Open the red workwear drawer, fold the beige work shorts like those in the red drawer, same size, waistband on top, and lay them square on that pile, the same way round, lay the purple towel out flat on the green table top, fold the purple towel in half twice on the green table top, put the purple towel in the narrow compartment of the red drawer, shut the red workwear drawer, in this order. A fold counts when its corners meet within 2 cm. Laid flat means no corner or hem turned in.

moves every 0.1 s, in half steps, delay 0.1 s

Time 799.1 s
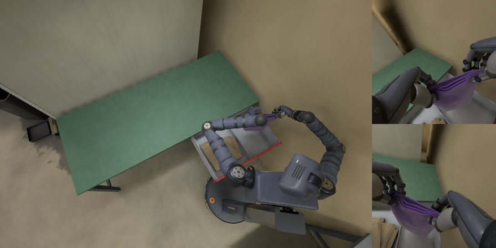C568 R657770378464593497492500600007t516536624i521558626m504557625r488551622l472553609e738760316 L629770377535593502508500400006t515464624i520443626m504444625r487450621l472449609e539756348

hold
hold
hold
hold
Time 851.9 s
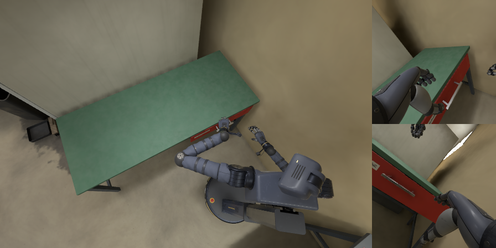C568 R647851372472577557466436569096t515491624i521604625m504604625r487604621l472602604e711818262 L580805372523596519492521402061t515491624i521415625m504415625r487415621l473412609e496766300

hold
hold
hold
hold
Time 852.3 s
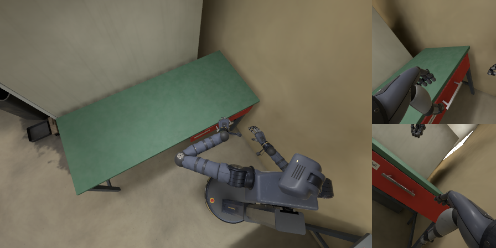C568 R647852372472577557466436569096t515491624i521604625m504604625r487604621l472602604e711818262 L580805372523596519492521402061t515491624i521415625m504415625r487415621l473412609e496766300

hold
hold
hold
hold
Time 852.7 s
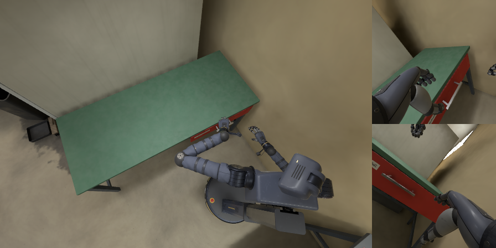C568 R647852372472577557466436569096t515491624i521604625m504604625r487604621l472602604e711818262 L580805372523596519492521402061t515491624i521415625m504415625r487415621l473412609e496766300

done
